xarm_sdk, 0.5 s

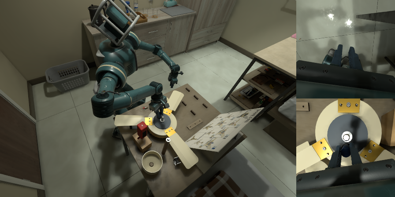R 372 -318 883, 23 -16 -96, -57 -82 0, 22. L 460 171 678, 0 1 -100, 34 -94 -1, 18. Base. Camera 341 -801 1607, -7 64 -77, 99 15 4
right.set_servo_cartesian([372.3, -318.2, 883.4, -179.9, -16.3, -34.7])
right.set_gripper_position(174)
left.set_servo_cartesian([460.1, 171.3, 678.3, -179.6, -0.4, 19.7])
left.set_gripper_position(137)
base.move(0.0, 0.0, 0.0)

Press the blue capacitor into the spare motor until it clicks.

right.set_servo_cartesian([373.3, -318.4, 868.4, -179.7, -16.0, -34.8])
right.set_gripper_position(0)
left.set_servo_cartesian([461.0, 170.9, 677.5, -179.6, -0.3, 19.8])
base.move(0.1, 0.1, 0.0)
